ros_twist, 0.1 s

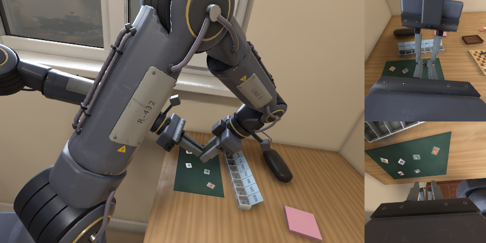R 293 -488 98, 23 46 -86, -95 30 -9, 31. L 301 -463 104, -22 -84 -49, -95 30 -9, 11. Camera -161 -328 452, 87 -15 -48, -10 -99 12

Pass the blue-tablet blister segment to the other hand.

right_twist: {linear: {x: 0.000, y: 0.000, z: 0.000}, angular: {x: 0.00, y: 0.00, z: 0.00}}
right_gripper: {position: 0.027}
left_twist: {linear: {x: 0.000, y: 0.000, z: 0.000}, angular: {x: 0.00, y: 0.00, z: 0.00}}
left_gripper: {position: 0.011}
